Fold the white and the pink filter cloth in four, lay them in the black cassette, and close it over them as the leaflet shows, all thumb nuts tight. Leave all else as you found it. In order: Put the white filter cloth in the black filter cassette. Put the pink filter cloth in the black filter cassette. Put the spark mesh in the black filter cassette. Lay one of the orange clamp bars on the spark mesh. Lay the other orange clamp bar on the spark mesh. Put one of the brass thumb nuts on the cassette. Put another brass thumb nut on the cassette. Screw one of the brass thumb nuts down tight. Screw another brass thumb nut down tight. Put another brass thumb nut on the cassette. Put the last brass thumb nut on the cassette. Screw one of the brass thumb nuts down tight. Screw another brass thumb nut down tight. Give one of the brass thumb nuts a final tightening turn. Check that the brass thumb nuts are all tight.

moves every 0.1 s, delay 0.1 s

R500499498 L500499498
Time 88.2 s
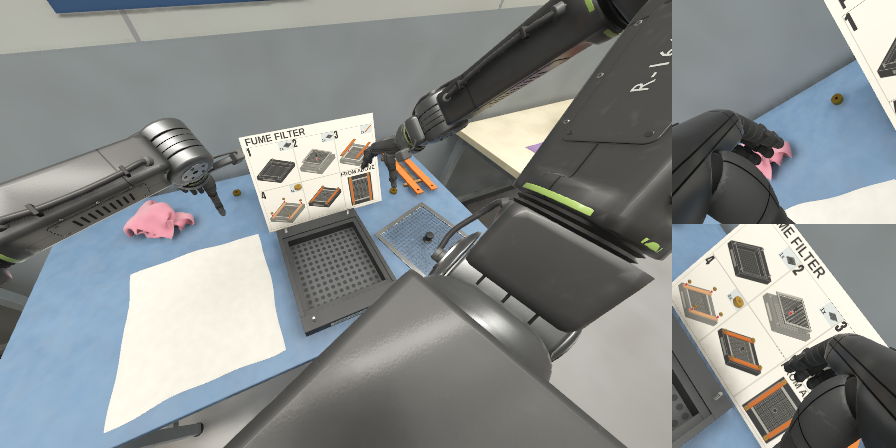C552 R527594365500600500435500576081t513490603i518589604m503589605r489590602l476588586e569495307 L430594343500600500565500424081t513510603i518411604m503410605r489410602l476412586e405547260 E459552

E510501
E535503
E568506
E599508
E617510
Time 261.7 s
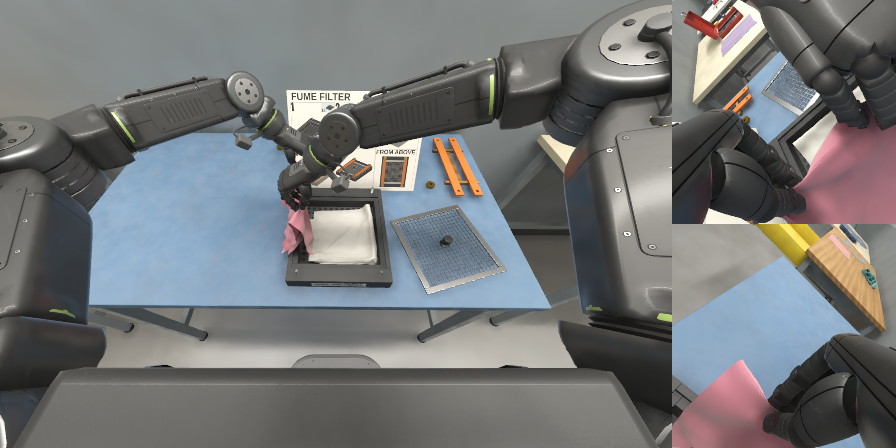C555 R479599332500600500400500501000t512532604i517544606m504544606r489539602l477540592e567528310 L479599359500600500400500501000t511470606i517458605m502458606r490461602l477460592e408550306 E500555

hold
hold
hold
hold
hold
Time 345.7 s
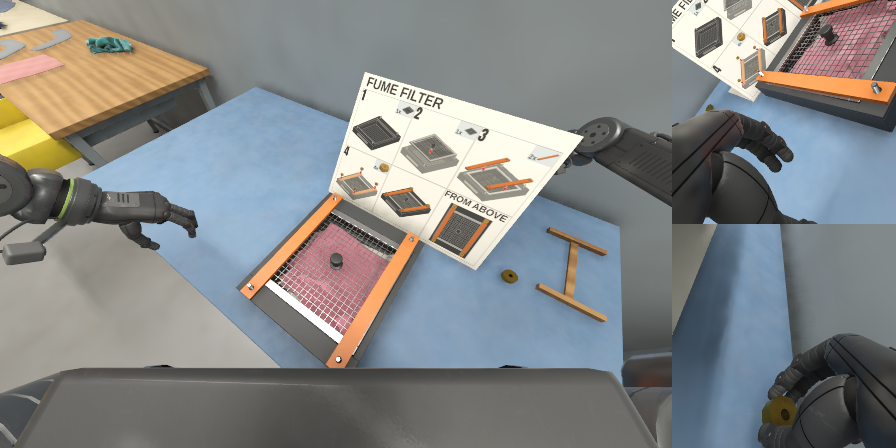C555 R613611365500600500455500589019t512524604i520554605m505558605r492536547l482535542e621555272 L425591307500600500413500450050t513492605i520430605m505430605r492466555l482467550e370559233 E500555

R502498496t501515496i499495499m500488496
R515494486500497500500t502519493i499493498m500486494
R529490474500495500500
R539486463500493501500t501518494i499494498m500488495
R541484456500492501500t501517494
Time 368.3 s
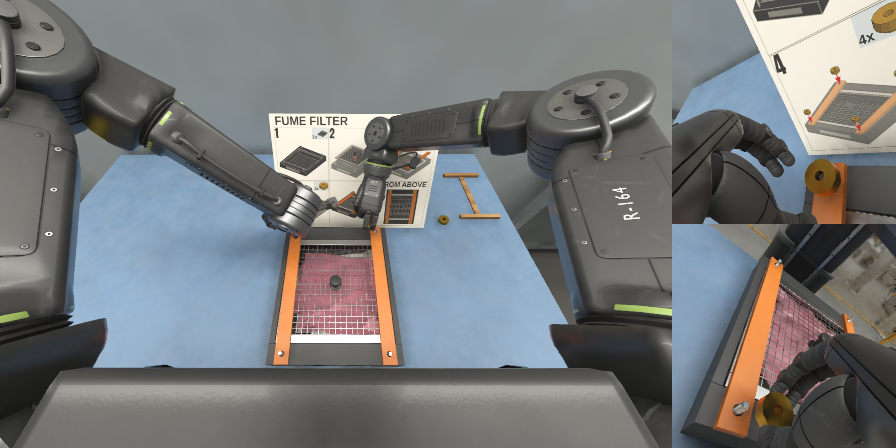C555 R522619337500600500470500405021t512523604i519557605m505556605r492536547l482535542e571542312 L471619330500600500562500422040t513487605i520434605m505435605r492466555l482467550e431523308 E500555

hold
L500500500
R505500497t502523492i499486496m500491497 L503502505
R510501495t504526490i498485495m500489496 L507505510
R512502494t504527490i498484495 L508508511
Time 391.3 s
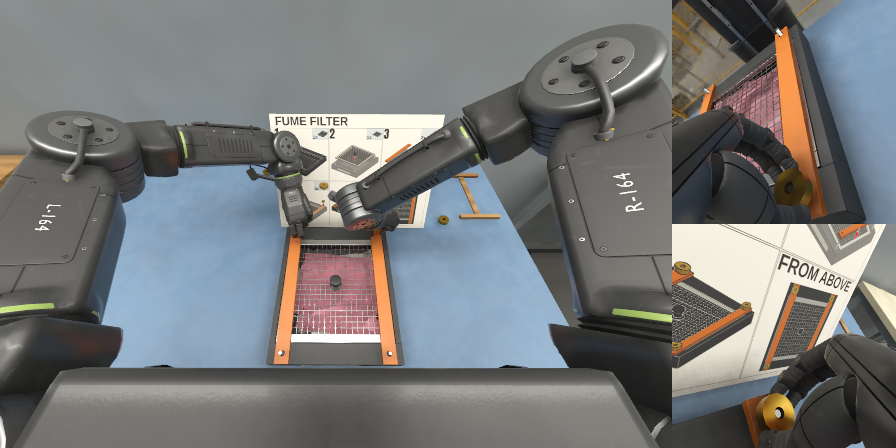C555 R526626335499600500579500561024t509520604i519557605m504556605r492536547l482535543e564533312 L474626335500600500468500595025t511480604i520443605m505443605r491464547l482465543e421552312 E500555

R500499499499474499500t501499499i500503500m500503500 L499499499500473500500t500502500i500498500m500498500e481497492
R500499499500452500500t502495500i500506500m500506500r500500501l500500501 L499499499500452500500t501506500i500494500m500494500r500500501l500500501
R500498498500435500500t503493500i501507500m501507500r500498503l500499503e546495487 L499499499500436500500t501508500i500494500m500492500r500502503l501502502
R500498497500427500500i501505500m501506500r500497504e571513481 L499498498500428500500t501505500i500495500m500494500r500503504l501502505
R501498496500425500500t501497500r500499504l500499504e586528473 L500497499500424500500r500501504l500501503e452491469
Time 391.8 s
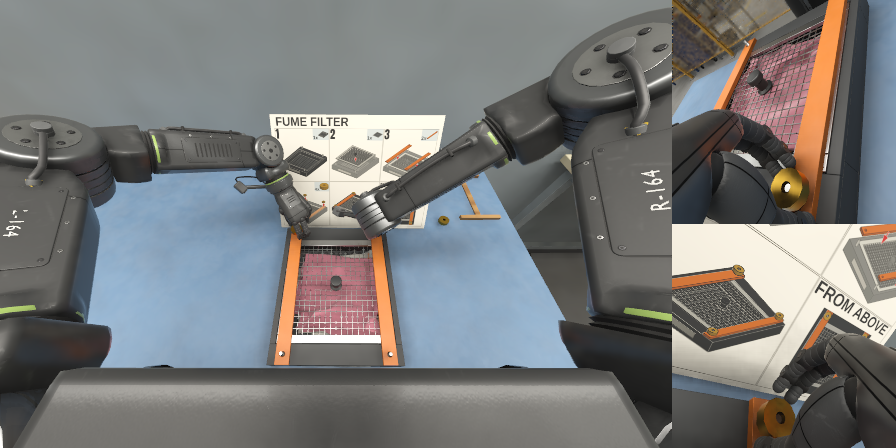C555 R526626335500600499540501592038t512513604i519564605m505563605r492535549l482534545e569530310 L473626335499600500427499568038t512486605i520436605m505436605r491465549l482466544e413551308 E500555

R502498497501427501500t500500501r500500503e585535467 L501497499500426499500r500500503l500500502e459489470
R503498498502439501500r500500502l500500503e567530469 L502497499500438498500r500500502l500500501e471489477
R503498500502453501500r500500502e546522475 L502497498501453497500r500500502l500500501
R502498501502463501500t500501500e531514481 L502497498501463497500l500500501
R501499500501468501500r500500502e520509486 L501498499501469498500r500500502l500500501e510466501
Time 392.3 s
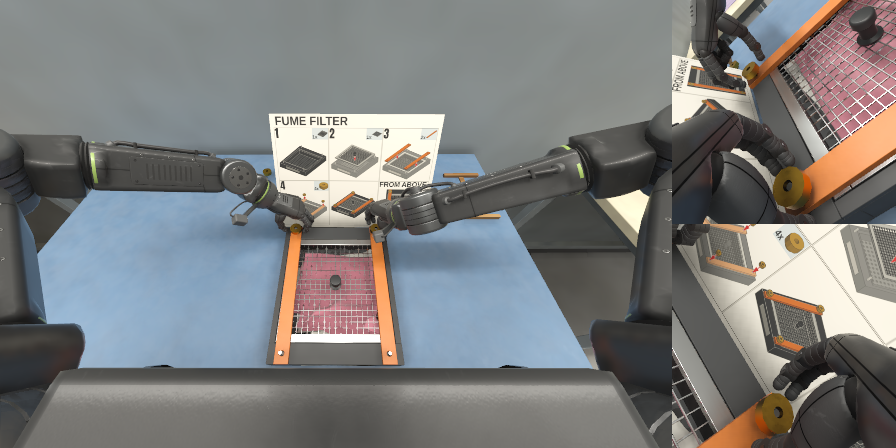C555 R526625335501600499454501589040t512512605i520565605m505565605r492534554l482534549e598540299 L473626335499600500401499485040t512487604i520435605m505434605r492466553l482467548e398543298 E500555

R501499500500470501500e513503490 L500498499500471499500l500500501e523457506
R501499499500473501500l500500501e506498494 L500498498500473500500
R500499499500475501500e501493498 L501498496499475499500r500500501l501500501e504490500
R500499499500477501500l501499501 L502499496499477499500
R498499499500477500500 L501499498500477499500
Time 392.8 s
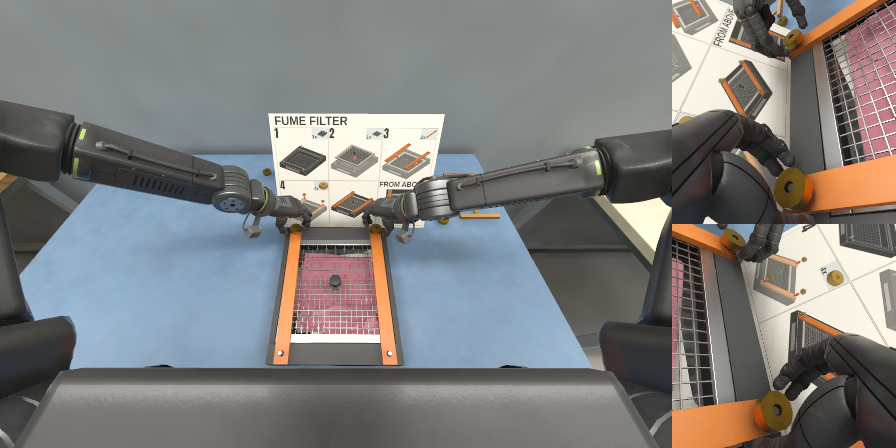C555 R526625335500600499424501565040t512513605i520565605m505565605r492534555l482533550e601539296 L473625335499600499413499451040t512487604i520435605m505434605r492466555l482467549e401534299 E500555

R499499499500478500500e476470509 L499499500501477499500e477539490
R500499500500478500500e479476508 L498499501501477500500l500501501
R501499501501477500500e486486506 L499499501501475500500e487533493
R500499502501470500500e516535497 L500499500501469500500
R499499501501461500500e529564492 L500499500501460500500
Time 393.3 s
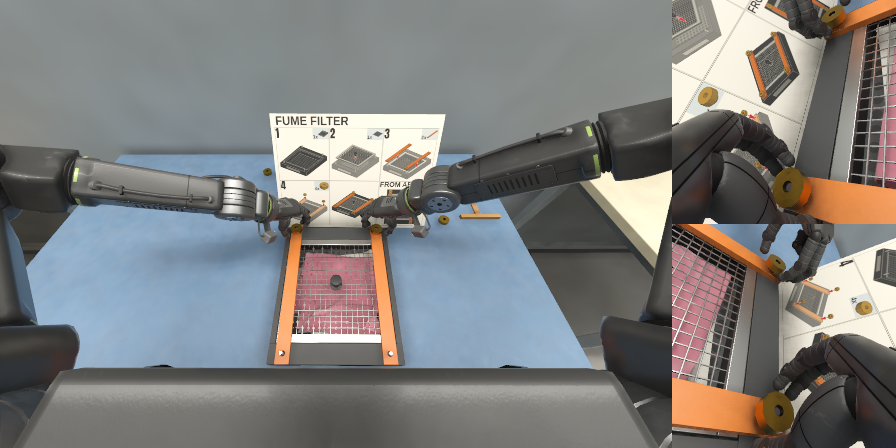C555 R526625335501600500408501538040t512513605i520565605m505565605r492534555l482533550e596533299 L474626335499600499434499425040t512487604i520435605m505434605r492466556l482468550e395548296 E500555

R501499498500453501500 L500499500501453500500
R504498498499442502500 L501499500501443500500e524518521
R503498498499434502500e483540515 L501499499501434500500e542503532
R500498498499427502500e465526526 L502499498501428500500e567475543
R498498498499424502500e453513532 L501499499501425501500e589446544
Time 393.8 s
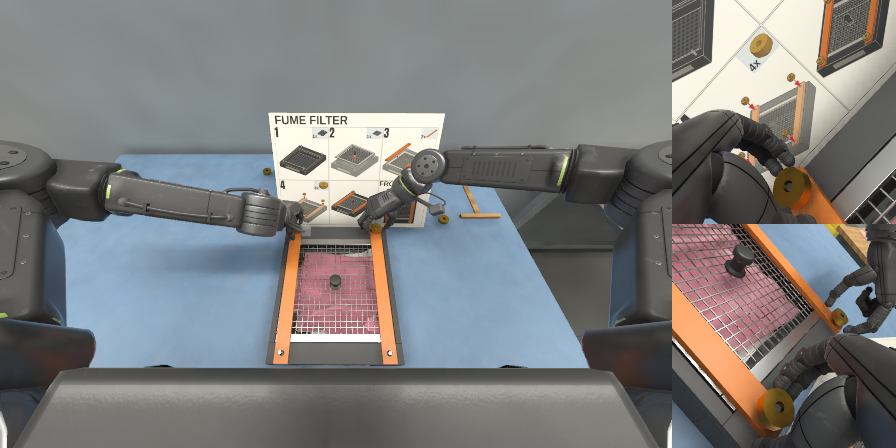C555 R527625335502600500407502463040t512513605i520565605m505565605r492534555l482533550e598554301 L474625335501600498505498400040t512487604i520435605m505434605r492466556l482468550e404552304 E500555

R498499498499423502500e442499534 L499498500501424502500e600435535
R498499498499427501500e435482533 L497497501502427503500e595443522
R499498499500446500500e447478524 L497495500502445503500e568461510
Le540480504
hold
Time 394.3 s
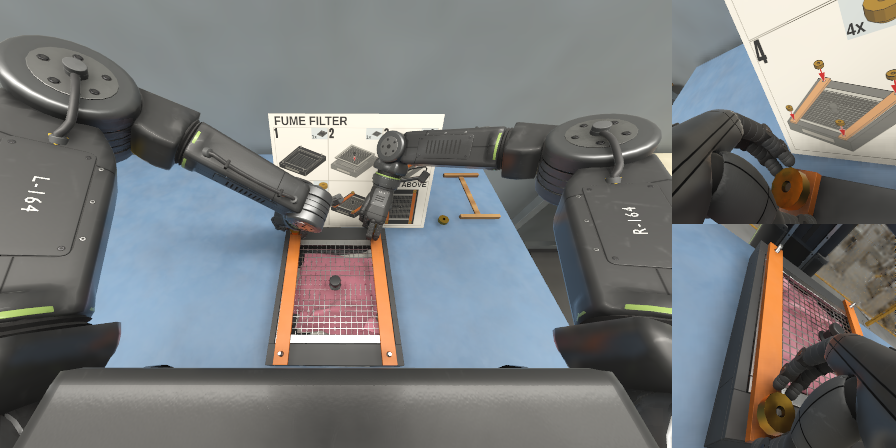C555 R526625334499600500466499406040t512513605i520565605m505565605r492534555l482533550e579551311 L473625335501600500578499437040t512487604i520435605m505435605r492466556l482468550e434533312 E500555

R500498499500495499500
hold
hold
hold
R500500499
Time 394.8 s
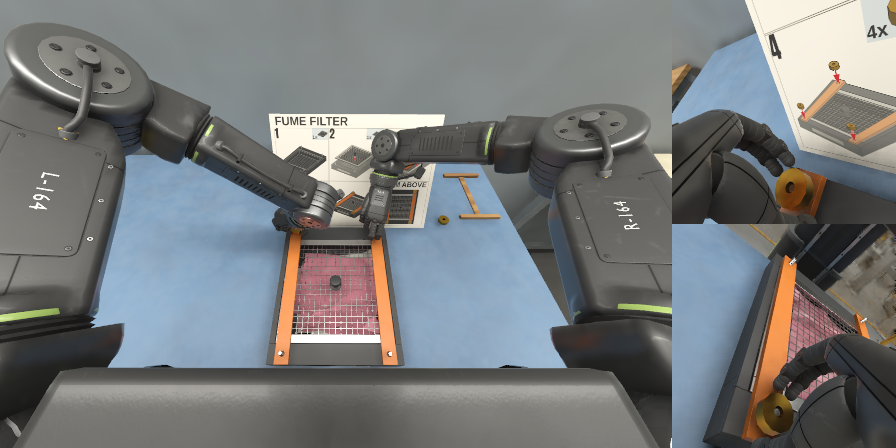C555 R526625335500600500470500405040t512513605i520565605m505565605r492534555l482533550e578550311 L473625335500600500580500440040t512487604i520435605m505435605r492466556l482468550e436533313 E500555

hold
L499499499
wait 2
R499500499t500506500i500495500m500495500 L499501499t500494500i500505500m500505500
R499501499500501500500t500511500i500489500m500489500 L499502499500501500500t500489500i500510500m500511500e505498500
R499501499500502500500t501510498i500496499m500496499l500500499 Lt501490499i500504500m500504500r500500499l500499499e505498500
Rt500501500i500499500m500499500l499500500 L499501499500502500500t500499500r500501500l500499500
R500500499501502500500t500506499i499497500m500497500l499500500 L499500499i500499500m500503500
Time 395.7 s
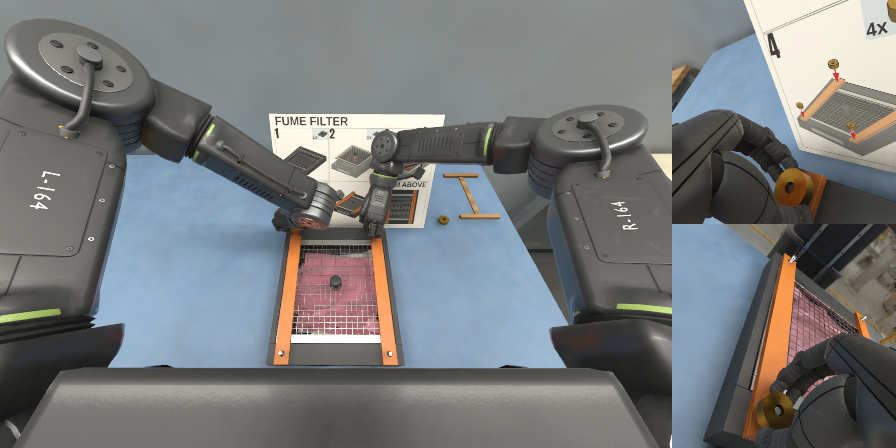C555 R526626335500600500469500405026t513521604i520560605m505560605r492534555l482533550e577550311 L473626335500600500579500439027t513480604i520441605m505441605r492466555l482467550e437532313 E500555

R500500499501506500500t502522493i499488498m500489497r500500498l500500499 L499500499500506500500t501486497i499508499m500508498r500500499l500500499
R500499499501524500500t504535484i498481494m499482493l501501498e516498494 L499499499500524500500t503470489i498516496m499515495r500500498l500500498
R500500499500546500500t505538480i498480492m499481491r500500497 L499499499500546500500t505460480i498520493m499518491r500500497l501500498e481487492
R500499499500563500500t505538480i497479492m499480490l501501498e549503478 L500499499500563500500l501500498e458494488
R499499499500572500500t504531486i497484495m499483493r500500498l501500498e555506470 L500499499500572500500t505461480i498520493m500518492r500500498l501499498e432511483
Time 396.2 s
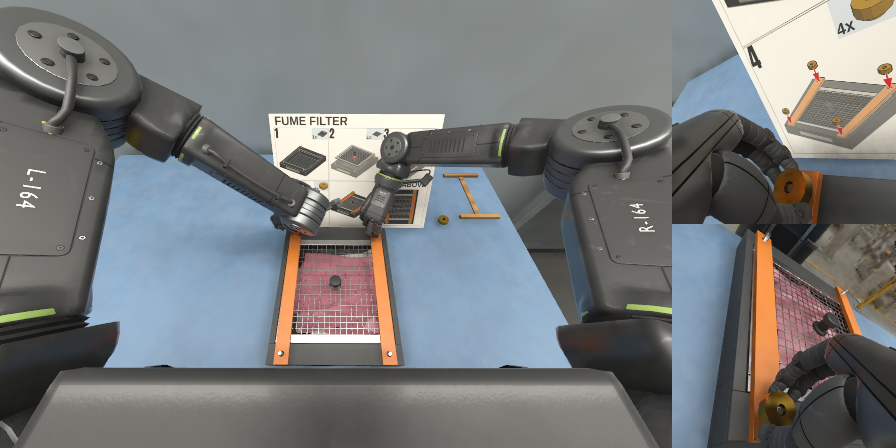C555 R526626335500600501443501418020t513524604i521556605m505557605r492534553l482534548e582549310 L473626335500600500559499419021t513478604i520444605m504445604r492467553l482467548e434530312 E500555

R499499500500575500500t503528488i497486496m499484494r500500498l500500498 L500499499500575500500t504464482i497519493m500516493r500500498e415527476
R499499500500574501500t504527489i497487496m499486495r500500498l500500498 L499499499501574499500t504469486i497516494m500514494r500500498l500500498e414535469
R499499500500563502500t503525490i498487496m500487495r500500498l500500498e528485478 L499499499502563499500t503475491i497513496m500512496r500500498l500500498e430531469
R499499500500550503500t501521492i498489497m500489496r500500498 L499499499502550499500t503481494i498510497m501509497r500500498e451523474
R499499500501539502500t499518494i498491498m499491497r500500498l500500498 L499499499502540499500t501486496i498509498m501507498r500500498l500500498e468515480
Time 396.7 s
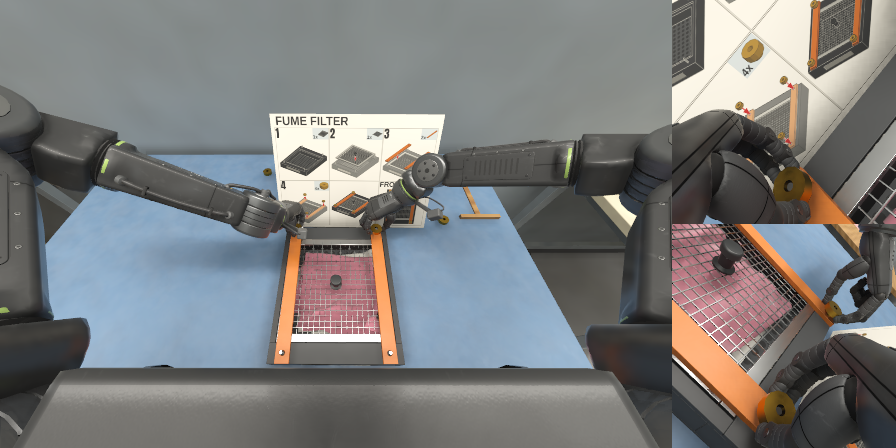C555 R527626335502600500400502504021t515523604i520556605m506557605r492534549l482534545e601545298 L473626335499600499464499407021t513477604i521442605m505444605r492467550l482466545e404539302 E500555

R499499500501534501500t499517495i498492498m499492498r500501498 L500499499501534499500t501489497i498508498m501506498r500499498e480508486
R500499500501531500500l500501499e476455506 L499500498500532499500t501490497i498507498m500505498l500499498e487502490
R500499500500527501500t499520493m500492497e483470504 L500500498500528499500t501486496i498509497m500507497l500499499e493498494
R500499499500523501500i499492498r499501499 L500500498500525499500t502482495i498513497m500510496r500499499e498494497
R500500499500521501500t499521493i499491498m500491497l500501499 L501500498500522500500t503473489i498519494m500516493e504490501
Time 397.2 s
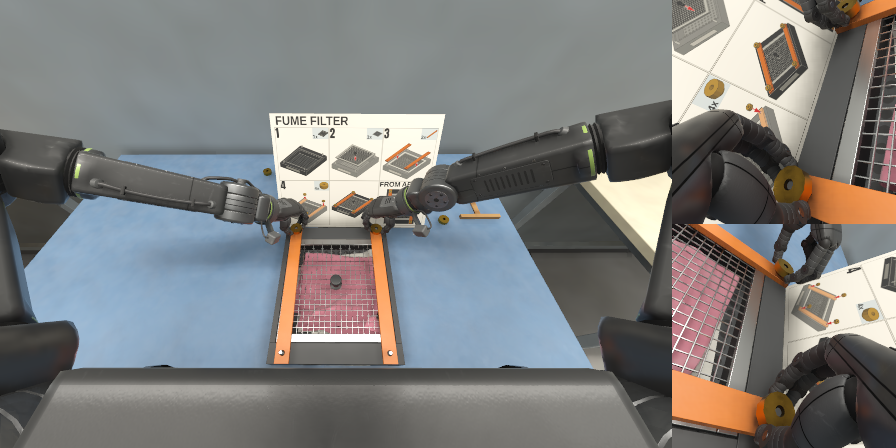C555 R526626335501600499410501544021t514522604i520556605m505556605r492535547l482535543e597533299 L473626335500600500428500430022t513477604i520441605m505443605r492466548l482465543e398540298 E500555

R500500500501521500500t500523492i499490497m500490496r499501499 L501500498499521500500t504467484i497522492m500519491r500499500e510484504
R500499501501522500500 L500500497499521500500r499499500e517477507
R501499501501522500500t503522492i498491497r500501500 L500499498499521500500t505469485i497519493m499517492e522475509
R501499501501522500500t503521493i498493497m499490496 L499499498500520500500t506472488i498517494m498515494r500499499e516483507
R501499501501525500500i498493498m499491497 L500500499501523500500t507475490i499516496m498514495
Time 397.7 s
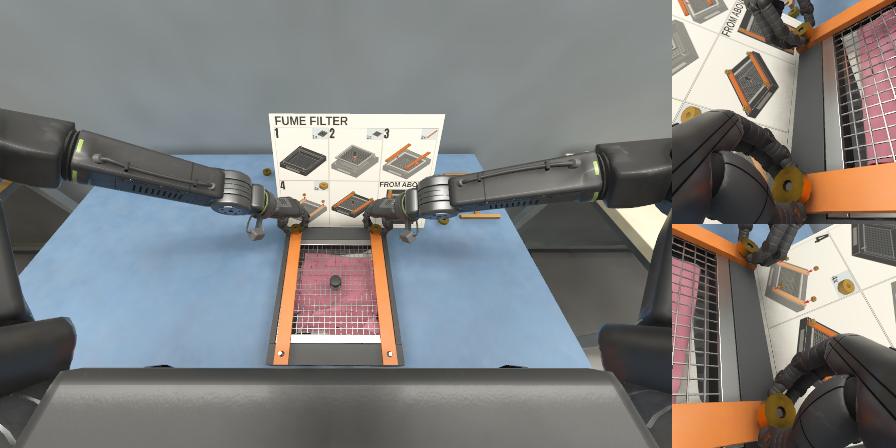C555 R526626334500600499426501568021t512522604i520555605m506557605r491536547l482535542e604545295 L473626335500600499411499454021t510476604i519442605m505443605r491465547l482465543e402533299 E500555

R500500501501531499500i498492498 L500500499501529500500t506478492i499514496m500513495e479543494
R500499501501536499500t502524491i498489497m500489496 L500500498500535500500t504480493i499513496
R500499501501540500500t501522492i498490497 L499499498499540499500t503484495i498511497m501508497
R500500501501549500500t502524492i498489497e480518517 L499500497498551499500t503486496i498510498m500506498e492535498
R501500501501560500500t501523492i498490497e464509528 L499500497498561499500i498511497m500507497
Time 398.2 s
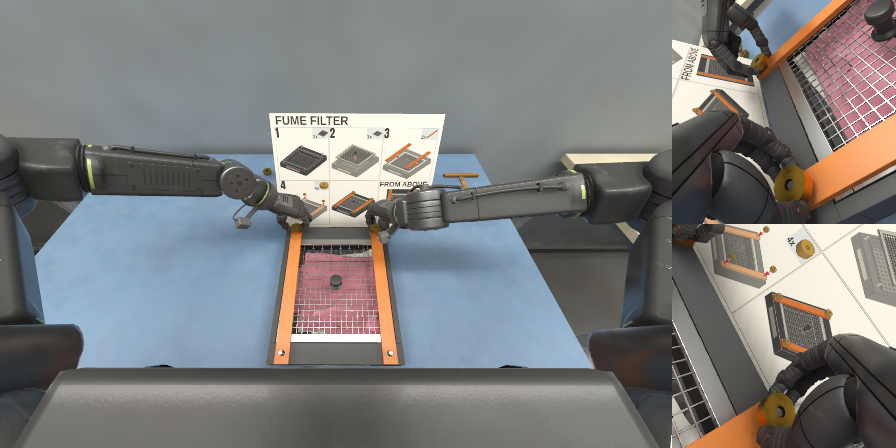C555 R526626335500600499460501592021t513522604i520556605m506556605r491536547l482535542e604552296 L473626336498600501400498491021t513477604i520442605m505444605r492464547l482465543e397545298 E500555

R499500500500569499500m499490496e441484540 L500500497498570499500t502483495i498514496m500511496
R499500500500574499500t501522492i499491497e416453544 L500500497498575499500t503480493i498517495m500513495
R501500500501576498500e401438538 L500500497498577499500t505476491i498518494m500515494e553506533
R502499500502574497500e403440525 L499500497498574499500t505475490e561492532
R502498500502557496500t504525490i498490497m500487495e428461513 L499499497499556499500i498516495m500513495
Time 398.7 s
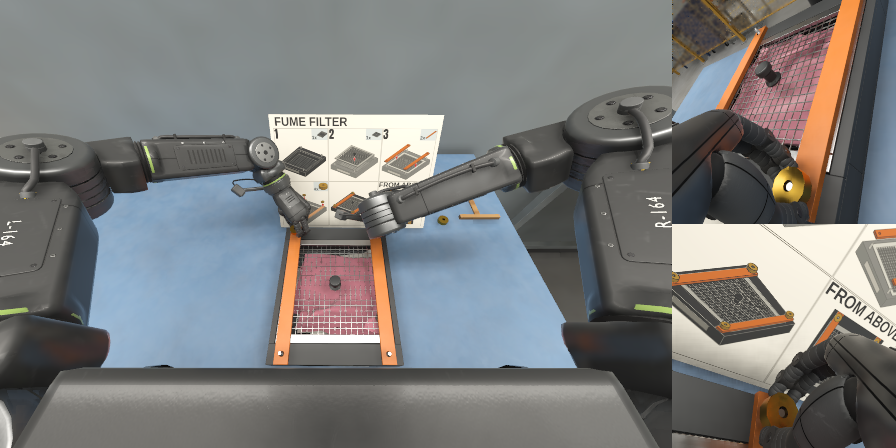C555 R525627335497600498549503587021t511523604i520555605m505557604r491536547l482535542e582544309 L473626335500600501435499576021t511477604i519443605m505444605r492464547l482465543e408555306 E500555

Rt505528489i498489497 L498499498499534500500t506475491i499515495
R502498499501516498500
Lt507477492i499513496m500512496
Rt504526490i498490497 Lt507479493i498512497m500510496
R501499499t503524491i498491497m500490496 Lt507481494i498510497m500509497
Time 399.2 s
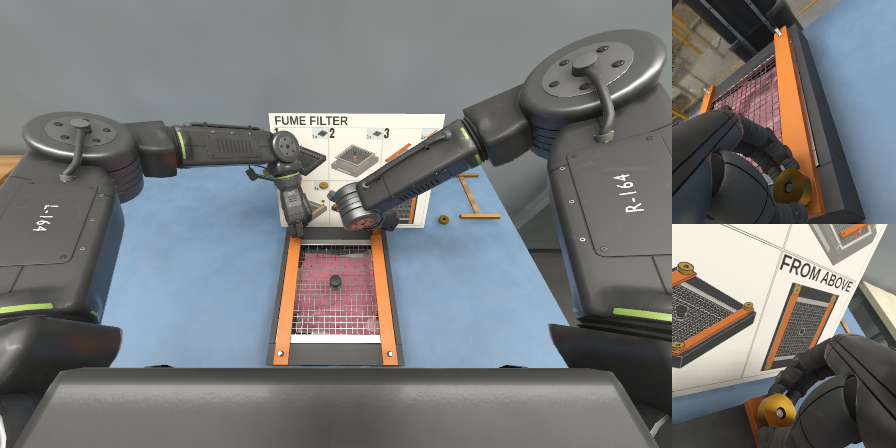C555 R526626335499600500579500561021t512522604i520555605m505556604r491536547l482535542e564534312 L473626335501600500469500595021t510477604i520444605m505444605r492464547l482465543e420552311 E500555

Rt502519494i499493498m500492497 Lt506486496i498508498m500507498
Rt501508498i500497499m500497499e496497500 L498500498500499501500t502494499i500503499m500503499
R501499499499499499500t500499500i501500500m499500500 L498500498500498501500t500501500i501500500m500500499
R501499499499498499500t500499500i500501500m500501500e495494499 Lt500501500i501499500m500499500
R500499499500495500500t500499500i500502500m500502500e497495499 L498499498500495501500t501501500i500498500m500498500
R500499499500477500500t500499500i499503500m500503500e506490496 L499499499500478501500t501502500i500497500m500498500e487497495
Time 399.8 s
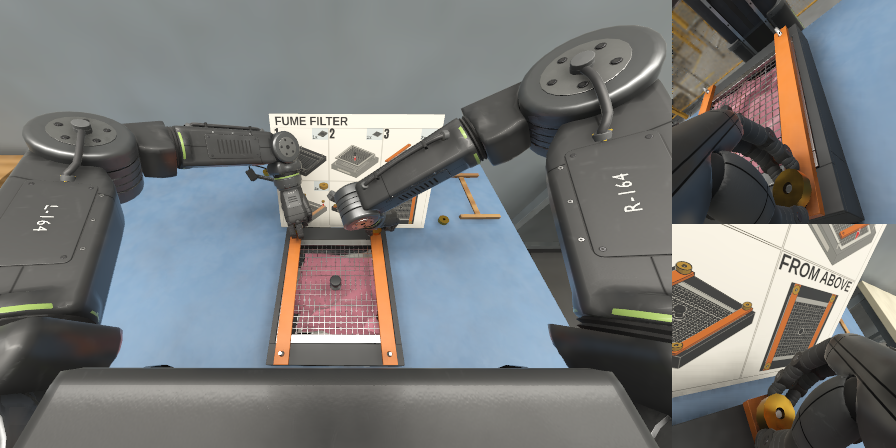C555 R526626335500600500579500561024t512519604i521556605m505557605r491536547l482535542e563533312 L473626335501600500468500595025t509480604i521442605m505443605r492464547l482465543e420552312 E500555

R500499499500456500500t500495500i500505500m500505500r500500501l500500501 L499499499500456501500t501505500i500495500m500495500r500500501l500500501
R501499498500438500500t500492499i500508500m500507500r500499504l500499503e541494488 L500499499500438500500t502508500i500493500m500492500r500500503l500500502
R500499497500429500500r500499503l501498505e567510483 L500498499500428500500t502506500i499495500r500501503l500501502
R500499497500425500500t500497500r500498505l500499503e584526476 L500498499500424500500m500497500r500502505l501502505e451492469
R501498498500425501500t500501500r500500503l501498503e587534468 L501497499500424499500t501500500r500501503l500501503e457489470
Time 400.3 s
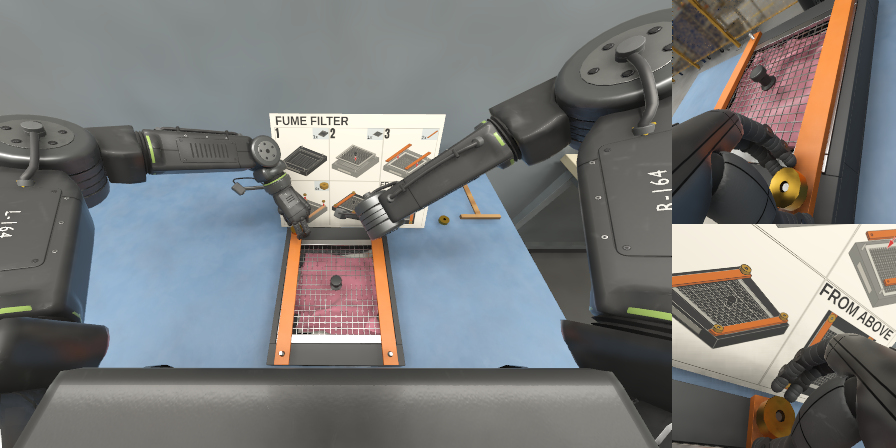C555 R526626335500600499525501597040t512512604i520564605m505565605r491535550l482534546e580532308 L473626335499600501417499556040t512487604i520435605m505434605r492465550l482466545e406549304 E500555

R503498499501436501500t500502501r500501503l501499503e571531468 L502497498500435498500r500500503e469489476
R503498499502449501500r500500502e551522473 L502497498500450497500r500500503l500500501
R502498500503461501500e533515480 L502497498500461497500r500500502e494480492
R501499500502467501500l500500501e520509486 L501498499500467498500r500501502l501501502
R500499500501469501500r500499501e514504490 L501498499501470499500l500500501e522457506
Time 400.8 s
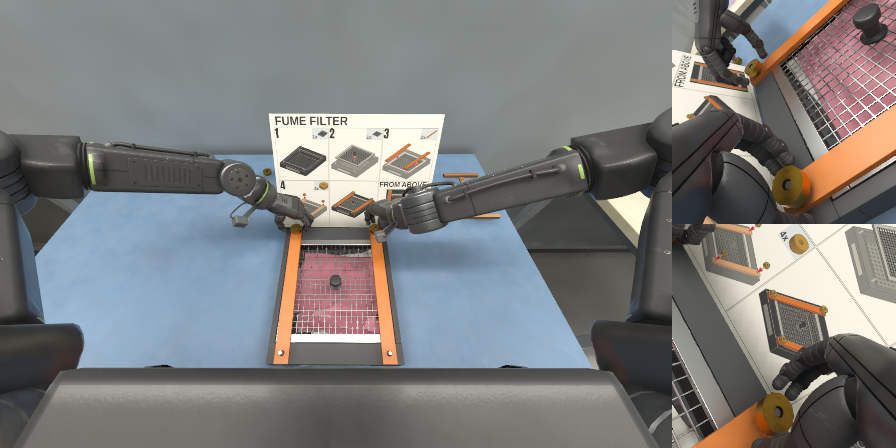C555 R526626335501600499451501587039t512513605i520565605m505565605r492535554l483533549e600541298 L473626335499600500402499482040t512487604i520435605m505434605r492466554l482467548e398542298 E500555

R500499500500472501500e507499494 L500498498500473499500l500500501
R501499499500474501500e502494497 L501498496499476499500l500500501e508484501
R500499499500476501500 L502498495499477499500e487514494
R499499499500477501500 L501499497500477499500
R498499499500478500500e477470509 L499499500501477499500
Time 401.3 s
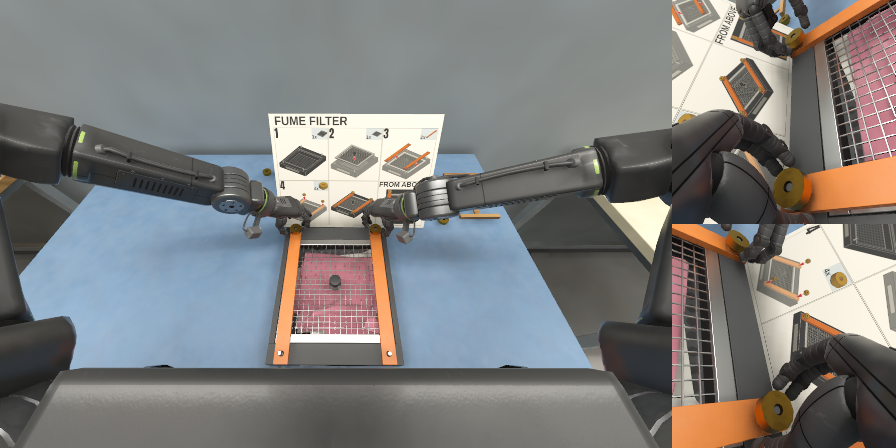C555 R526626335500600499423501563039t512513605i520565605m505565605r492534555l482533550e599537297 L473626334499600499414499449040t512487604i520435605m505434605r492467555l482467550e399537298 E500555

R500499500500479500500e479475508 L498499501501477499500e481537491
R501499501501479500500 L499499501501477500500
R500499502501472500500 L500499500501470500500
R499499500501463500500e528560492 L500499500501462500500
R500499498500454501500 L500499500501454500500
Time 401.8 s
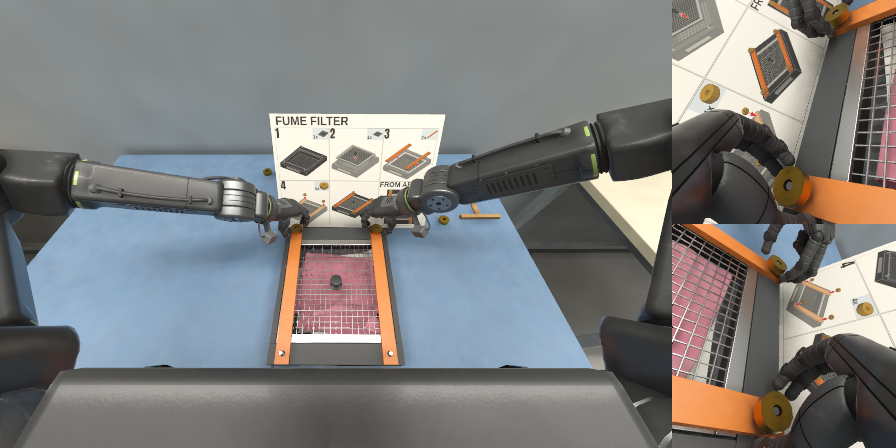C555 R526626335501600500408501540039t512513605i520565605m505565605r492534555l482533550e597533299 L473626335500600499432499426040t512487604i520435605m505434605r492467555l482467550e394547295 E500555

R503498497499444502500e515548495 L501499500501445500500e521520519
R502498497499435502500 L501499499501436500500e538508530
R500498498499428502500 L502499498500429500500e562481542
R498498499499424502500 L501499499501426501500e584451545
R498498498499423502500e445507533 L499498500501424502500e600435538
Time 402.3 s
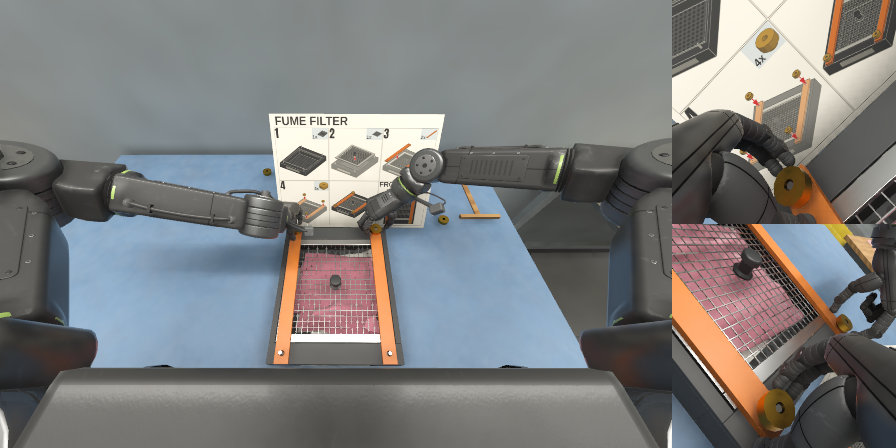C555 R527626335502600501409502458039t512513605i520565605m505565605r492534555l482533550e595555303 L474626335502600498511497401040t512487604i520435605m505434605r492467555l482467550e409549307 E500555

R498499498499424501500e436488533 L498497501502425504500e599440526
R499498498499442500500e444479526 L497496500502441504500e575458513
R499497499500464499500 L497495500502463503500e545477505
L498497499
hold
